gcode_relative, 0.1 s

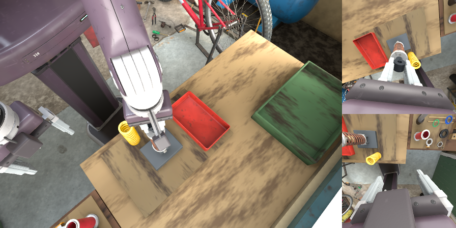R 337 -238 333, -1 0 -100, 0 -100 0, 94. L 469 -53 270, -1 0 -100, -68 -73 1, 29. Base. Camera 620 -158 721, -27 31 -91, 81 59 -4

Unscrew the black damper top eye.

T1 G91 G1 X-0.4 Y0.0 Z0.1
T2 G91 G1 X-0.4 Y0.1 Z0.2 A0.0 B0.0 C0.0 S41.4
